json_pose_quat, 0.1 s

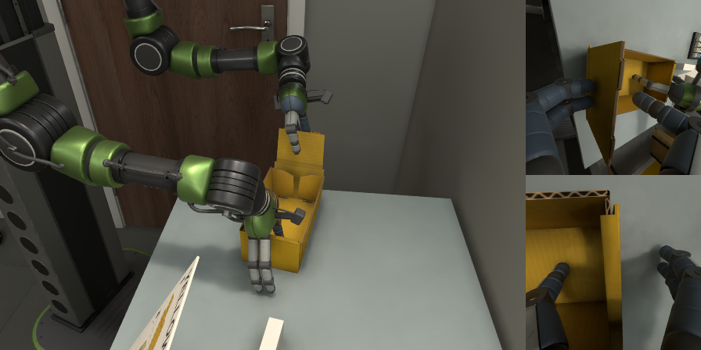R 590 -68 841, 22 -1 -98, 18 -98 5, 115, tips 0 -67 145, 12 65 147, -12 66 147. L 556 151 947, 33 -46 -83, 13 -85 52, 44, tips 0 31 129, 12 -29 131, -12 -31 131. Base. Camera 818 -577 1476, -35 72 -61, 90 43 -1
{"right": {"position": [0.590, -0.068, 0.841], "rotation": [0.016, 0.989, 0.093, 0.111], "gripper": 0.115, "thumb": [0.000, -0.067, 0.145], "index": [0.012, 0.065, 0.147], "middle": [-0.012, 0.066, 0.147]}, "left": {"position": [0.556, 0.151, 0.947], "rotation": [0.256, 0.949, 0.108, 0.145], "gripper": 0.044, "thumb": [0.000, 0.031, 0.129], "index": [0.012, -0.029, 0.131], "middle": [-0.012, -0.031, 0.131]}, "base": [0.000, 0.000, 0.000]}

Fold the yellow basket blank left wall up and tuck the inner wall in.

{"right": {"position": [0.587, -0.070, 0.825], "rotation": [0.052, 0.989, 0.092, 0.108], "gripper": 0.100, "thumb": [0.000, -0.061, 0.148], "index": [0.012, 0.066, 0.147]}, "left": {"position": [0.563, 0.108, 0.952], "rotation": [0.235, 0.955, 0.106, 0.146], "index": [0.012, -0.030, 0.131], "middle": [-0.012, -0.029, 0.130]}}
